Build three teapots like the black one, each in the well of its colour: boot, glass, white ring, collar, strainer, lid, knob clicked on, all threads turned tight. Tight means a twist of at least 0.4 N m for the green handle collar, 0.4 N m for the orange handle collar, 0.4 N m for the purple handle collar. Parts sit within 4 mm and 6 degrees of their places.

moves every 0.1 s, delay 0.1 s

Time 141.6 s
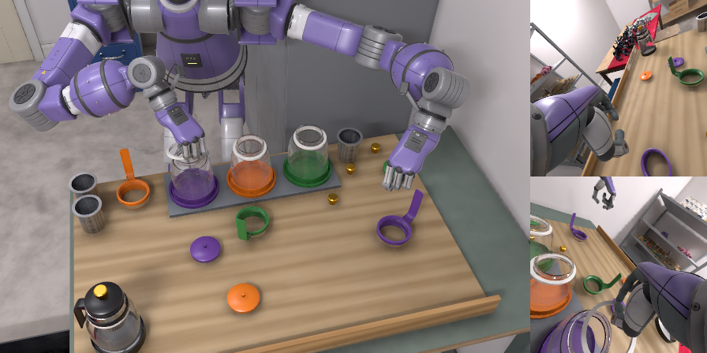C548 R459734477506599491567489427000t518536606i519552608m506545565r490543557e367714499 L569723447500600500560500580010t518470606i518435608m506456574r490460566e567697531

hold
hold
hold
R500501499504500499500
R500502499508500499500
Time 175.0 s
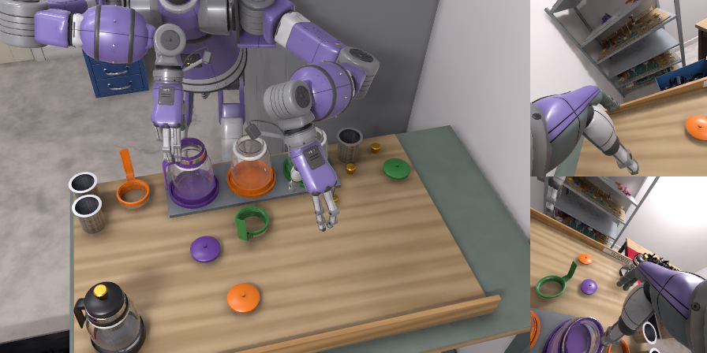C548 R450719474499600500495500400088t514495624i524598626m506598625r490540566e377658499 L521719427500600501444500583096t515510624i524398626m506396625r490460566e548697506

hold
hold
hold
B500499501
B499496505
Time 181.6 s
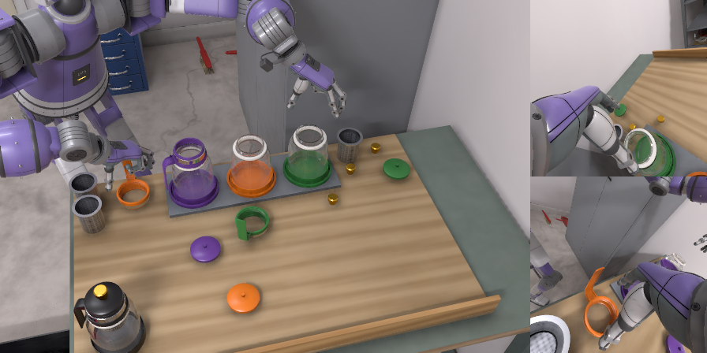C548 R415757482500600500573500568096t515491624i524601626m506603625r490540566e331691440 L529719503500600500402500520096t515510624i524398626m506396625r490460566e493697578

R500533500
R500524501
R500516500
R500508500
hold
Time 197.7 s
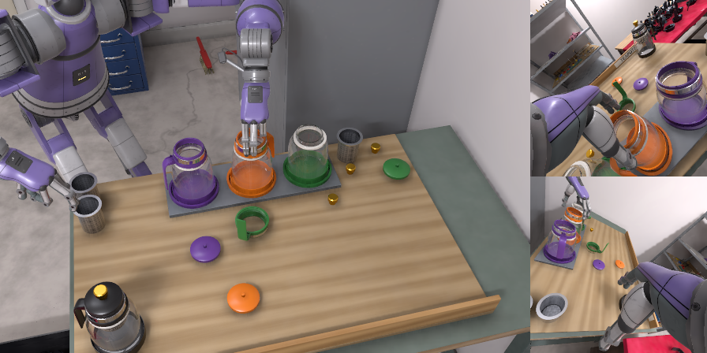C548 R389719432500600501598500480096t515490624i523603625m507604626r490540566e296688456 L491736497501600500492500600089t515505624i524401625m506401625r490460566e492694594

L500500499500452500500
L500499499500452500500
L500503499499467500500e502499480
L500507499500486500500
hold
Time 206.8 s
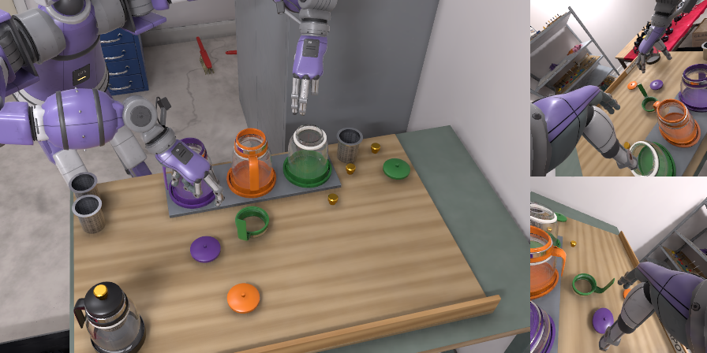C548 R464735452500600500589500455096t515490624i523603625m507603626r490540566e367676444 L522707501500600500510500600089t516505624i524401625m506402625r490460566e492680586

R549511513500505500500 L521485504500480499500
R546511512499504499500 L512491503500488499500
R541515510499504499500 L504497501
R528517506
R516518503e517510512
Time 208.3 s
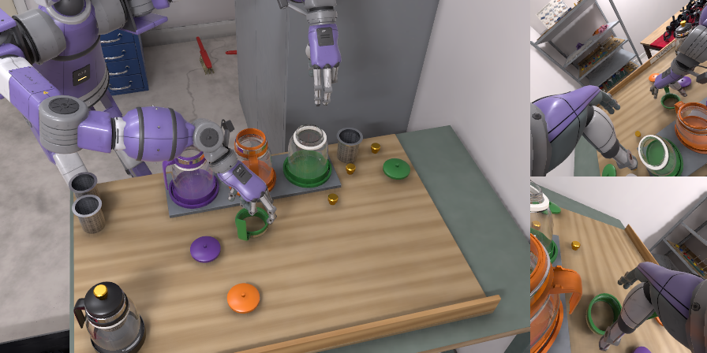C548 R491762460500600500585500447096t515490624i523603625m507603626r490540566e398693460 L529702503500600500485500599089t516505624i524401625m506402625r490460566e492676587

R500524500
R500517500
hold
R500502500
hold
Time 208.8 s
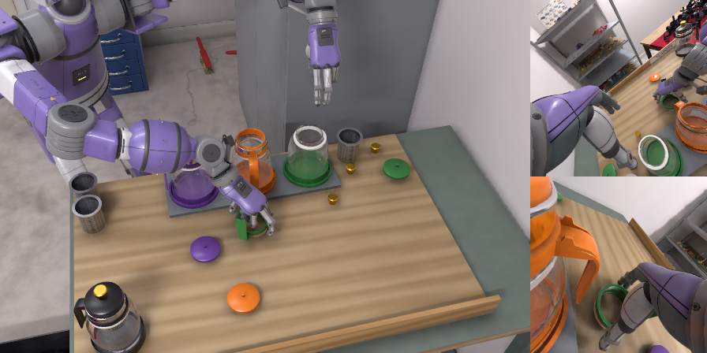C548 R491771460500600500585500447096t515490624i523603625m507603626r490540566e399699462 L529702503500600500485500599089t516505624i524401625m506402625r490460566e492676587

hold
Rt500507501i500495500m500496500 Lt499504500i500495500m500495500
hold
Rt500506500i500496500m500496500
Rt500504500i500495500m500496500
Rt500504500i500495500m500495500
Rt500505500i500495500m500495500
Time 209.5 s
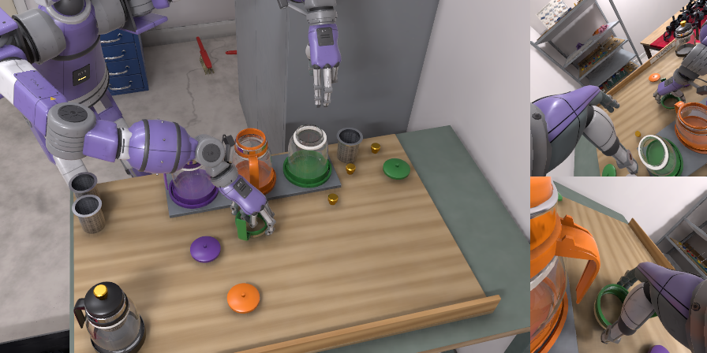C548 R491771460500600500585500447084t515499624i523596625m506598625r490540566e399699462 L529702503500600500485500599096t515509624i524396625m506397625r490460566e492676587

Rt500499500i501500500m500495500
Rt500499500m500500499
Rt500512501i500494501m500496500r500500499
Rt501525500i499488501m500491500r500500497
Rt501532498i499484500m500485499
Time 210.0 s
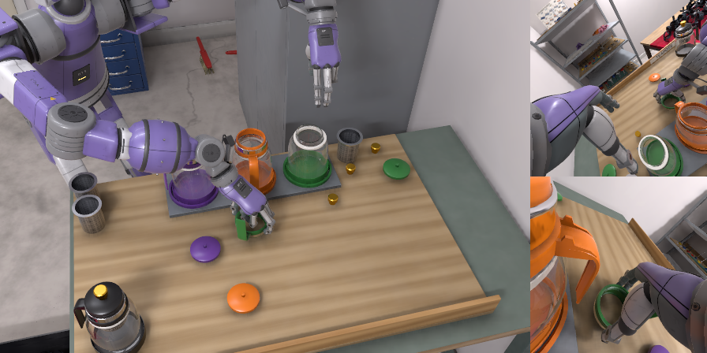C548 R491771460500600500585500447079t515500625i524593626m506594625r490540566e399699462 L529702503500600500485500599096t515509624i524396625m506397625r490460566e492676587

Rr500500497
R500494500i499484500m500485499r500500497 L495497499500498503500
R499483500501501501500i498484500 L485492497500494508500
R498471500506505505500r500501497 L475486495500489514500
R495463502513511509500 L469482494499485519500
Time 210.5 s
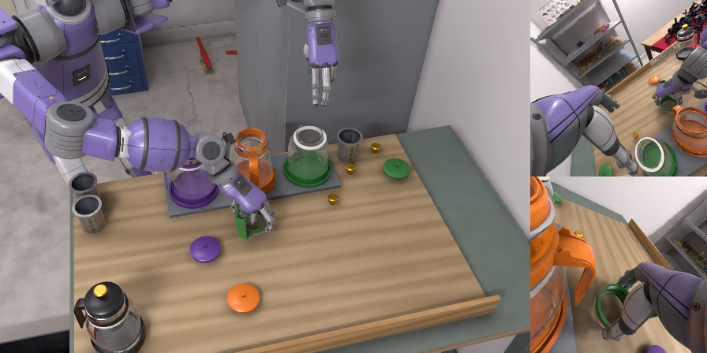C548 R491768459499600500585501447075t515502625i524592625m506593625r490540561e399698461 L526701502495600500481499598096t515509624i524396625m506397625r490460566e492675587

R493461505517515512500r500501497 L468481495498483522500
R492465506520517512500 L469482496496482523500
R492469506521517511500 L471483496494482523500
R491473504521516510500t502530497r500501499 L472485496493483522500
R490474503522516509500 L470485496492482522500e497502523
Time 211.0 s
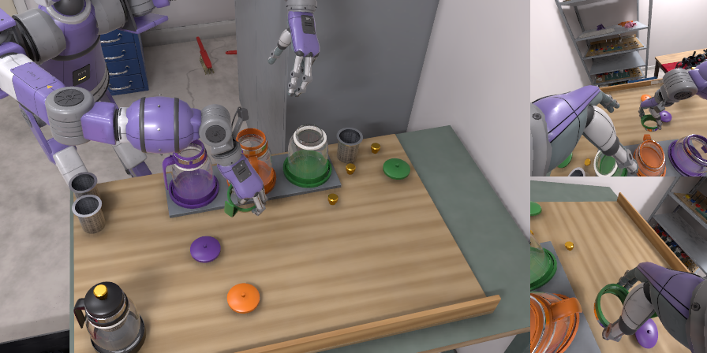C548 R487750463486594530567531433075t515502625i524592625m506593625r490541557e402690464 L510692499462592489456492590096t515509624i524396625m506397625r490460566e491674591

R490477503522516507500 L470485497491483521500
R490477504523517505500e498494498 L468486497489483521500
R490477504523517504500 L465486495487482520500
R490477503523517502500 L467491492488484517500
R489479503524517501500 L471498490490488513500
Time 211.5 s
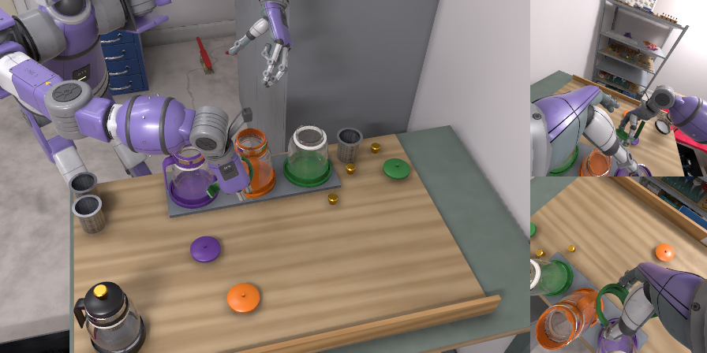C548 R482734467492568573538570439075t515503624i524592625m506593625r490542557e402688464 L490682495438563454432484571096t515509624i524396625m506397625r490460566e489677604

R489480504523516499500 L481503491494492508500
R489479505523516498500 L492502495
R489478505524517496500
R489479506523517495500 L500500500
R488479507523516493500
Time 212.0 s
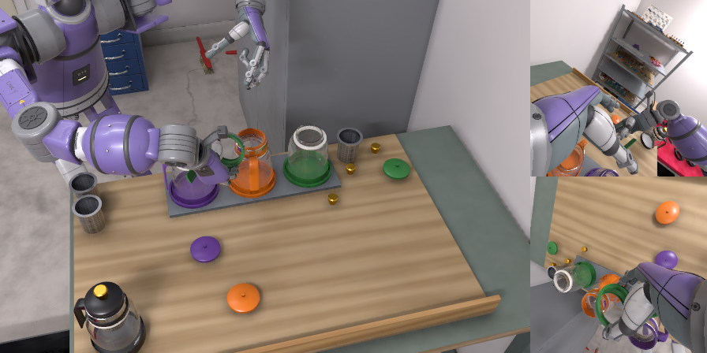C548 R478722470517534592525589463075t515503624i524592625m506593625r490542557e387693452 L481681491437550440425482564096t515509624i524396625m506397625r490460566e488678607

R489478507522516492500e459519483
R488477507522517490500e457519485
R488476509521516489500
R488475510520516488500
R488473511519516486500
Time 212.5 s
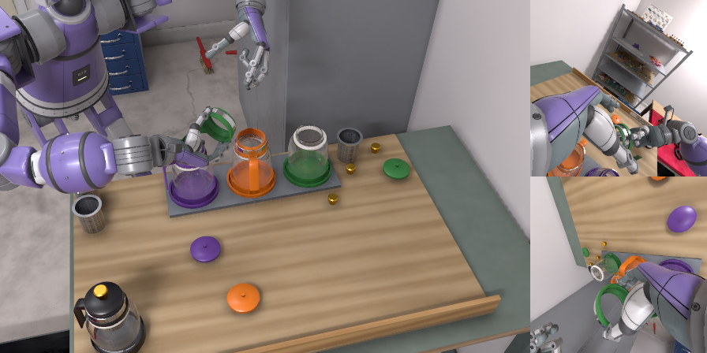C548 R472707474551485585534594496075t515503624i524592625m506593625r490542557e365704443 L481681491437550441425482564096t515509624i524396625m506397625r490460566e488678607

R488473510517515486500
R489474510515513488500
R492481507510509491500
R497491503
R500498501501500499500
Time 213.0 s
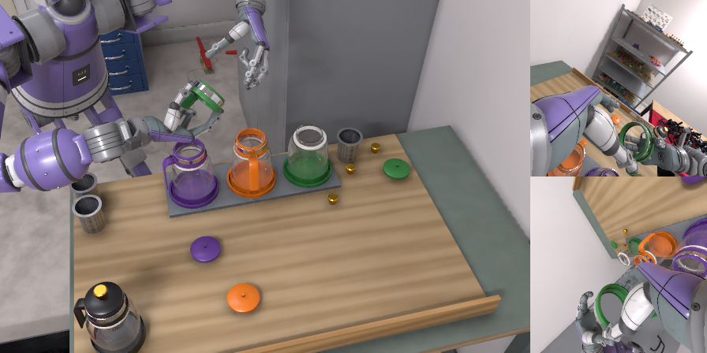C548 R467692478563451561555583510075t515503624i524592625m506593625r490542557e350711442 L481681491437550441425482564096t515509624i524396625m506397625r490460566e488678607

R501500500
hold
L495503497
L487508490
L482512485
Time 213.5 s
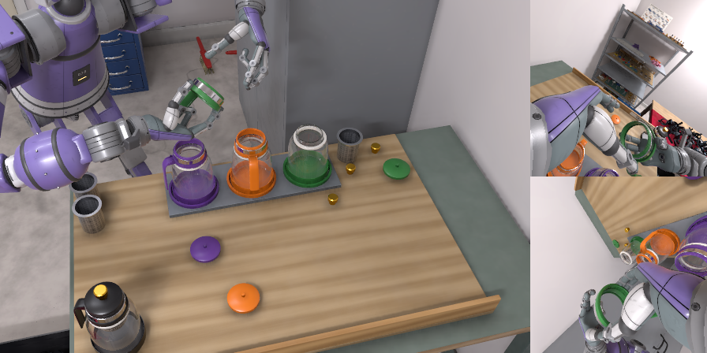C548 R467692478562450560556582511075t515503624i524592625m506593625r490542557e350712442 L481681491437550441425482564096t515509624i524396625m506397625r490460566e489678607

L480514484e502494487
L483513486e502496489
L487509489500500499500e502498490
L492506493e501498493
L497502497500500500500e501500497
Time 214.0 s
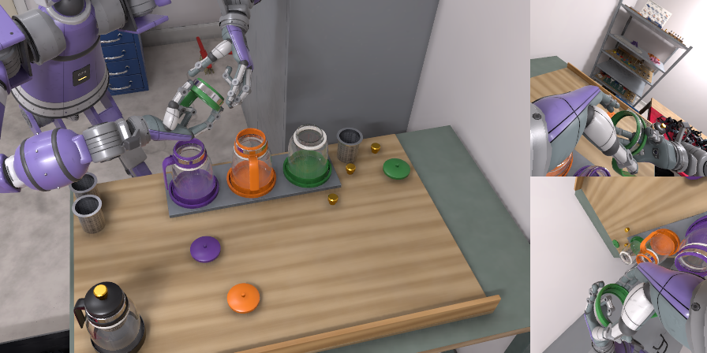C548 R467692478562450560556582511075t515503624i524592625m506593625r490542556e350712442 L472688484437550441425482564096t515509624i524396625m506397625r490460566e490677601

Le500499499
hold
hold
hold
Lt500494500i500505500m500505500
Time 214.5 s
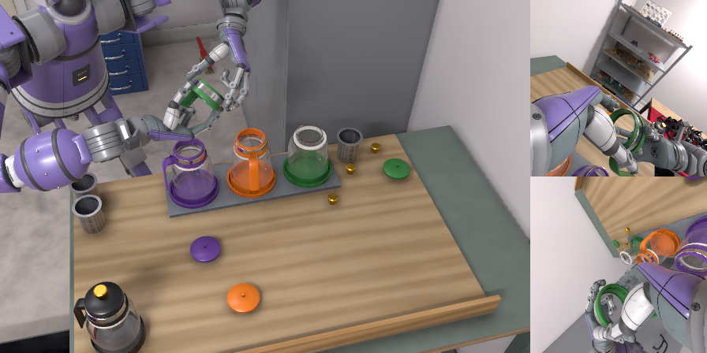C548 R467692478562450560556582511075t515503624i524592625m506593625r490542556e350712442 L471688483437551441425482564096t515509624i524396625m506397625r490460566e490676601

hold
Lt500494500i500505500m500505500
Lt500494500i500505500m500505500
Lt500494500i500506500m500505500
Lt500494500i500505500m500505500
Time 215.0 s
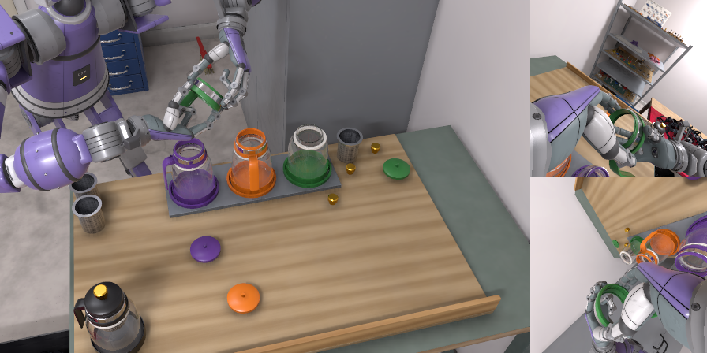C548 R467692478562450560556582511075t515503624i524592625m506593625r490542556e350712442 L471688483437551441425482564083t515501624i524404625m506403625r490460566e490676601

Lt500494500i500505500m500505500
Lt500494500i500501500m500505500
Lt500498500i500501500m500501500
Lt501478499i499511500m500510499r500500499
Lt503457492i499523499m500521497r500500497
Lt505443482i498531497m499529494
Lr500500497
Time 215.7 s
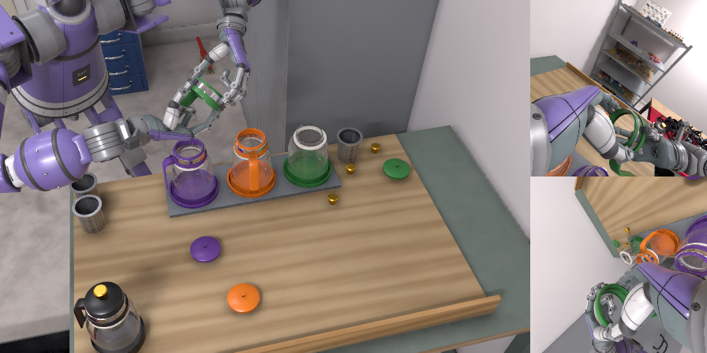C548 R467692478562450560556582511075t515503624i524592625m506593625r490542556e350712442 L471689483437551441425482564069t515494624i524409625m506409625r490460564e490676601

Lt506443481i497533496m500530493r500500497
hold
Lr500500497
hold
Rt501515500i499492500m500492499 Lt506443480r500499497
Rt499500500i500499500m500499500
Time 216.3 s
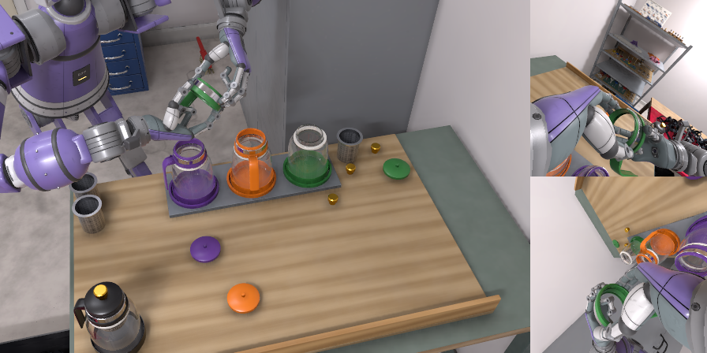C548 R467692478562450560556582511075t515503624i524592625m506593625r490542557e350712442 L471688483437551441425482564068t514493625i524409625m506410625r490460559e490676601

Rt500499500i500501500m500501500
Rt500499500i500502500m500502500 Lr500499499
Rt500499500i500502500m500502500
Rt500498500i500503500m500503500
Rt500492500i500506500m500508500r500499503
Rt500491500i500508500m500509500r500499505
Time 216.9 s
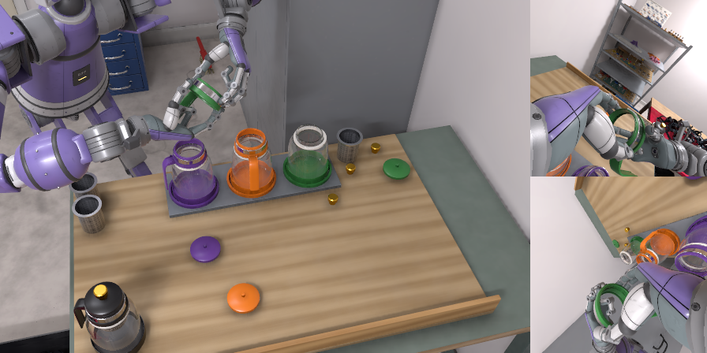C548 R467692478562450560556582511084t515498624i524597625m506597625r490542557e350712442 L471689483437551441425482564068t514492625i524409625m506410625r490458556e490676601

Rm500505500r500499505
Rr500499505
Rr500499504
Rr500499503
R496503497 L503497503
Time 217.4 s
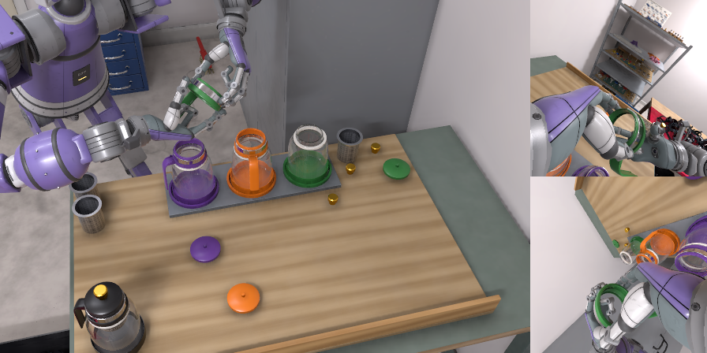C548 R467692478562450560556582511096t515490624i524604625m506604625r490540565e350712442 L471688483437551441425482564068t514492625i524409625m506410625r490458556e490676601

R490508491r500500501 L510492509
R482515483 L518487516501498499500
R475520475e472512504 L526483523503495497500
R472521472497498503500 L530488523506491495500
R472518472491493508500 L533500519510485492500
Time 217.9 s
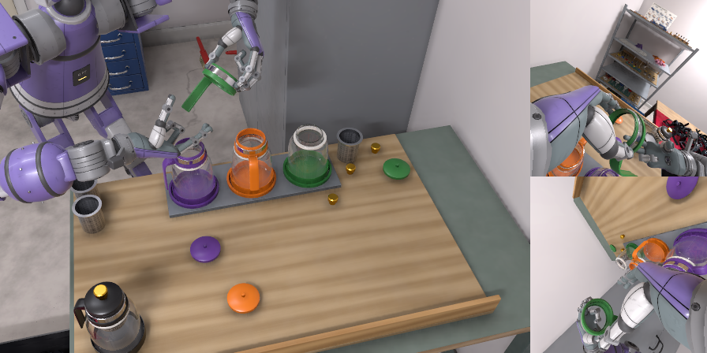C548 R458699470563451561555583510096t515490624i524604625m506604625r490540566e341716443 L480683491442554439421482559068t514492625i524409625m506410625r490458556e489677606

R474515471486489512500 L534510514513480490500
R477509473483487514500 L532515510515479490500
R480506476481486514500 L528516508516479491500
R481504477480485514500 L527515507516478492500
R483503479479486513500 L526515505516478494500e501483477
